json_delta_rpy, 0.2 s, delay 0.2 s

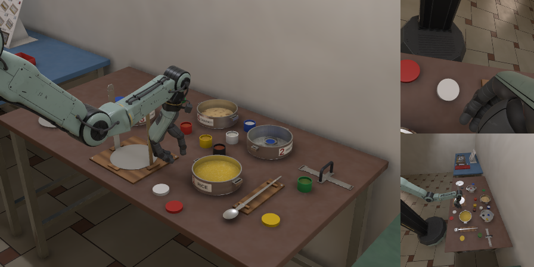R 647 -117 97, 29 -29 -91, -66 63 -41, 26, tips 19 33 149, 27 78 150, 5 78 150, -16 79 145. Base. Camera -549 -964 999, 74 46 -49, 52 -85 -2

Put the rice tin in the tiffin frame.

{"arm": {"position": {"x": -5.1, "y": -29.6, "z": -2.1}, "rotation": {"roll": 0.2, "pitch": -0.4, "yaw": 0.5}}}
